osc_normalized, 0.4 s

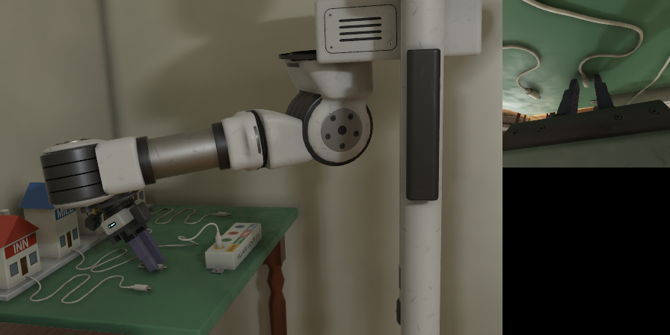R 613 -183 818, -50 2 -86, -2 -100 -1, 25. Base. Camera 140 904 1251, 23 -95 -21, -97 -22 -6

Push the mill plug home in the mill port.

[-0.001, 0.000, -0.010, 0.000, 0.000, 0.000, 0.54, 0.000, 0.000, 0.000]
